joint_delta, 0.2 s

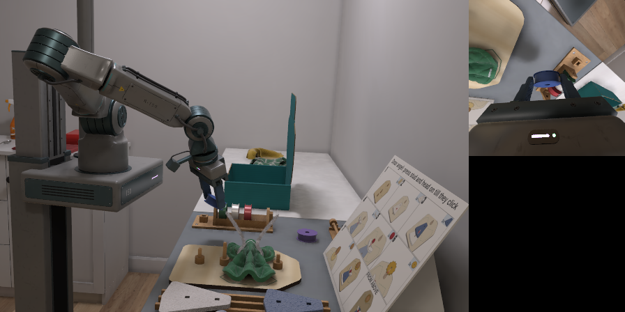R joints 86 63 76 126 -56 48 -24, 433 -113 113, 12 37 -92, -74 65 16, 55. Torso joints 549. Base. Camera 724 -1275 454, -20 96 -18, 98 21 4

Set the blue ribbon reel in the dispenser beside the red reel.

R438438502470545554572495 B500500500
